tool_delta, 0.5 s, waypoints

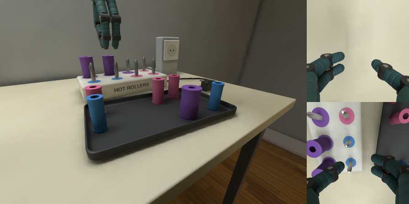R -118 -5 364, 1 100 0, 55 0 -84, 45, tips 0 -32 145, 12 30 147, -12 30 147. L -421 -8 62, 2 100 1, -54 0 84, 46, tips 0 32 146, 12 -31 147, -12 -31 147. Base. Head -33 24. Camera 943, 0 41 91, 100 0 0

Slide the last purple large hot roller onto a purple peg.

R580672506499500500502t500500500i500501500m500501500 L500500501500500500501t500500500i500500500m500500500 B500500500
